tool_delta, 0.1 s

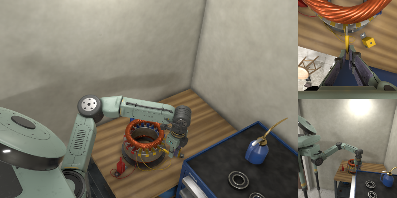R 157 1074 829, -6 100 4, 64 0 77, 8. Base. Camera 1989, 3 67 74, 100 -5 0

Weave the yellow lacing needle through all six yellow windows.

R497523500501500484492
